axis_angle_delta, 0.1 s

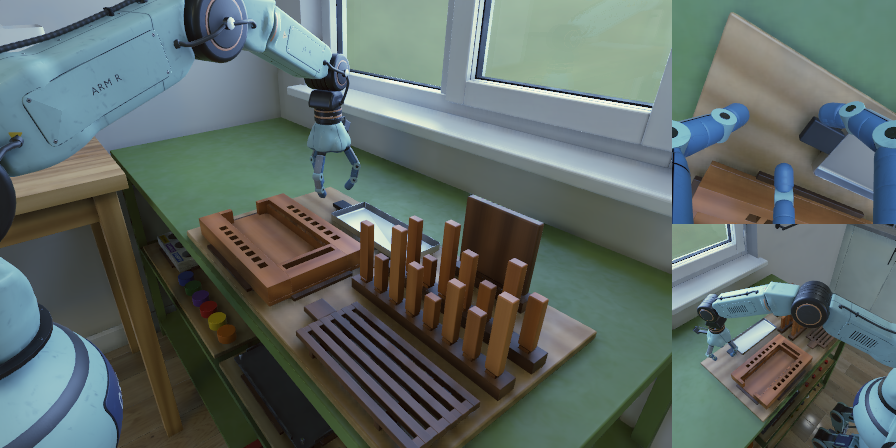R 605 266 62, 0 0 -100, 0 -100 0, 65, tips 0 -40 146, 35 20 147, -35 20 147. Base. Camera 72 -510 466, 51 72 -47, 81 -58 -2

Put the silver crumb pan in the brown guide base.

position: 0.0 0.0 0.0; gripper: 6.5; thumb: 0.0 0.0 0.0; index: 0.0 0.0 -0.1; middle: 0.0 0.0 -0.1
